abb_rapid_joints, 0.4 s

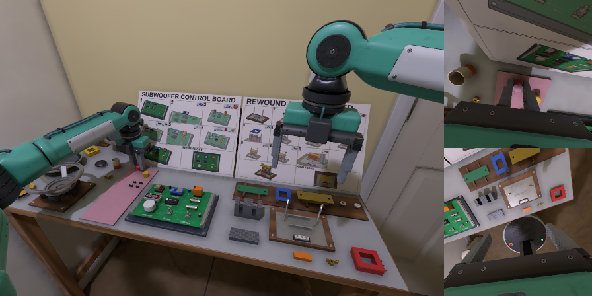R joints 117 17 -87 95 116 -98 80, 501 9 246, 0 0 -100, 0 -100 0, 110. L joints 81 67 -74 77 85 -96 19, 611 577 29, 0 0 -100, 18 -98 0, 20. Torso joints 462. Base. Camera 139 37 478, 80 33 -50, 38 -92 0
T_ROB_R: MoveAbsJ [116.7,17.3,-87.5,94.9,116.5,-97.8,80.0], vmax, fine, tool0;
T_ROB_R: g_MoveTo 110.0;
T_ROB_L: MoveAbsJ [80.9,67.4,-74.0,76.9,84.9,-96.2,18.8], vmax, fine, tool0;
T_ROB_L: g_MoveTo 19.9;
Set_torso [461.8];
Set_base [0.0,0.0,0.0];

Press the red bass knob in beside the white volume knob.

T_ROB_L: MoveAbsJ [85.1,68.5,-72.1,82.7,86.5,-102.5,23.7], vmax, fine, tool0;
T_ROB_L: g_MoveTo 0.0;
Set_base [0.1,0.0,0.0];
